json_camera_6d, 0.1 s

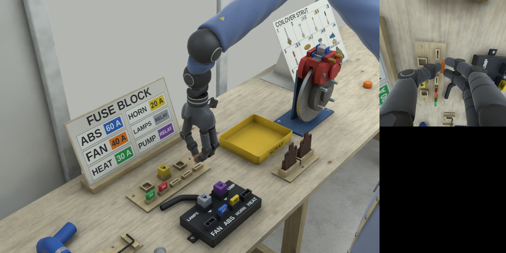R 27 80 1352, 2 83 55, 72 37 -59, 4, tips 0 -14 176, 15 13 178, -15 11 178. Camera 1688, -3 -83 -56
{"arm": {"position": [0.027, 0.080, 1.352], "rotation": [0.694, -0.412, 0.590, 0.719, 0.371, -0.587], "gripper": 0.004, "thumb": [0.000, -0.014, 0.176], "index": [0.015, 0.013, 0.178], "middle": [-0.015, 0.011, 0.178]}}

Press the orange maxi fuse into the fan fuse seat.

{"arm": {"position": [0.032, 0.090, 1.300], "rotation": [0.693, -0.418, 0.587, 0.720, 0.369, -0.587], "gripper": 0.000, "thumb": [0.000, -0.002, 0.171], "index": [0.015, 0.004, 0.174], "middle": [-0.015, 0.002, 0.174]}}
